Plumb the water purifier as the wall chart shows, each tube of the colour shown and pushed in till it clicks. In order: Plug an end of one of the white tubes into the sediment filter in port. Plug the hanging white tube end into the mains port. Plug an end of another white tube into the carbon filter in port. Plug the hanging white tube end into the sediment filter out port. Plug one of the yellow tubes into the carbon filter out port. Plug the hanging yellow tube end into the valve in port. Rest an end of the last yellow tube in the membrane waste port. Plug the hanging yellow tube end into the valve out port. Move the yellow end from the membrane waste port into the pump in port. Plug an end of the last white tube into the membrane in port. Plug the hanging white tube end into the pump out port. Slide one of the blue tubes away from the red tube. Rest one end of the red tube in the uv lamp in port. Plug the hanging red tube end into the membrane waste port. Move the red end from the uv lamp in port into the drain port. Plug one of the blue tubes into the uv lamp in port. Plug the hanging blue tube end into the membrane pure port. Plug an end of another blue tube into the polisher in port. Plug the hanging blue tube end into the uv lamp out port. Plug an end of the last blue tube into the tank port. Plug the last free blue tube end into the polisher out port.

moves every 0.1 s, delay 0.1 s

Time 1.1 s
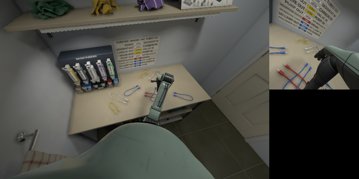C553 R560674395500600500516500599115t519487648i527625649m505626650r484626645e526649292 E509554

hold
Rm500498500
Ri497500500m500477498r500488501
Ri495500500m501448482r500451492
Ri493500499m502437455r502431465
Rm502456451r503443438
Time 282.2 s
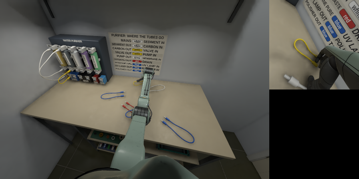C543 R533651437526597505480500598034t521519635i521593636m508553590r487548580e511616324 E449543

R502504500500504500500t501504496i501496497
R501503500500503500500t501504498i501496499
R500502500500502500500i501495500
Rt500502500i500495500
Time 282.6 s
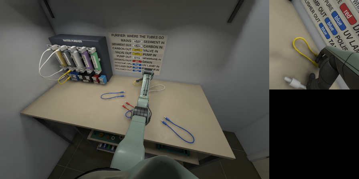C543 R534652437526597503487500599026t522524629i522587630m508553590r487548580e511616324 E449543

Rt500502500i500495500
Rt500505500i501495500
Rt500505500i500495500
R500501500t500504500i500495500
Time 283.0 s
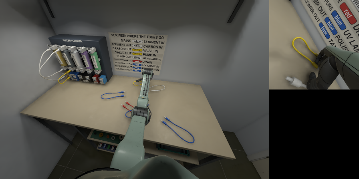C543 R534652437526597503487500599021t522527629i523581630m508553590r487548580e510616324 E449543

R500502500t500503500i500495500
R500503500t500503500i501495500
Rt500504500i501495501
R500503500t500504500i500496501
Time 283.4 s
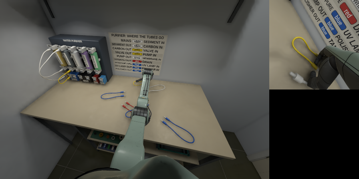C543 R534653438526597504487500599013t522532629i524576630m508553590r487548580e510616324 E449543

Rt500504500i500496501
Rt500504499i500495500
Rt500504499i501495500
Rt500504500i501495501
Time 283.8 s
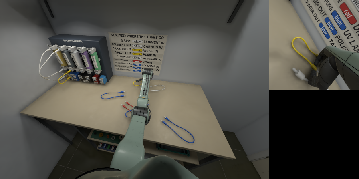C543 R534653438526597504487499599006t522536629i524571630m508553590r487548580e511616325 E449543

Rt500503500i500496501
Rt500502499i500498499r500500499
Rt501508496i501492496m500500497r500500497
R501504499t501513494i502488494m500500496r500500496
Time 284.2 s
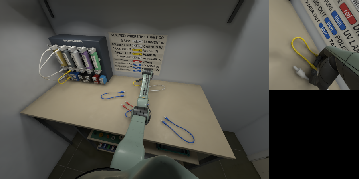C543 R534652438525597504487499599002t522539629i525568631m508553590r487548580e511616325 E449543

Rt502514494i503487494m500500496r500500496
Rm500500496r500500497
Rm500500496r500500497
Ri497489494m500500496r500500497
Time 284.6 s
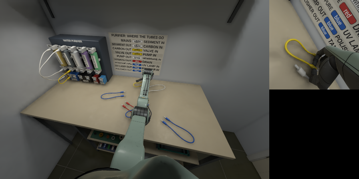C543 R534652438525597504487499599000t521541628i530565630m508553585r487549575e511616325 E449543

Rm500500496r500501497
Ri497489494m500500496r500501497
hold
R501504500t504513495i501487493m500501497r500501497
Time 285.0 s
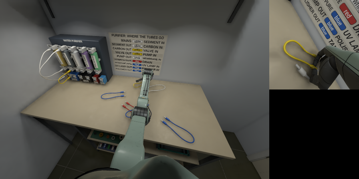C543 R534652438525597504487499599000t520541628i526566631m508553579r487550571e511616325 E449543

hold
hold
Rr499502499
hold
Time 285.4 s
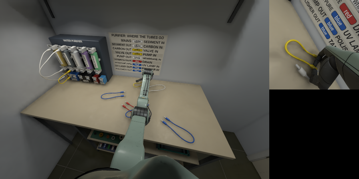C543 R534652438525597504487499599000t520540628i525566631m508554576r486552568e511616325 E449543

R501503500
R501499500
R501492500
R498478498500499500500t503512495i502488493m500500499
R493465496500497500500t502508497i501491496r500500499
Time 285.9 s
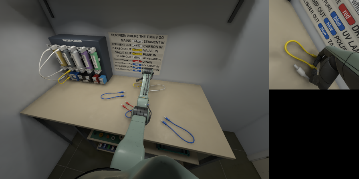C543 R534650437525597503487500599000t521541628i525566631m508554576r486552568e510616324 E449543

R487454493500493500500i500492496
R483448490500491501500t503509497i500491495
R480446487500489501500t503510496i502490494
R476448484500487501500t503512495i502488493r500500501
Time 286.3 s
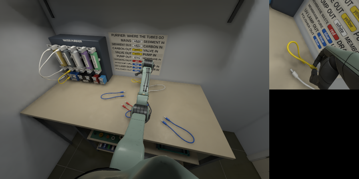C543 R528630434524597507476499597000t520540629i525566632m508554575r486552567e510613326 E449543

R470454479500485501500t503513494i502487492
R465463475500484501500t503514493i503486491
R460478472500482501500
R458490471500482501500
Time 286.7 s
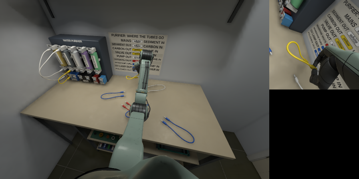C543 R514611425522597514454497589000t520541628i525566632m508554575r486552568e509611328 E449543

R467497476499486502500
R479500484499491502500
R490501493
R496501498t503512495i502488493
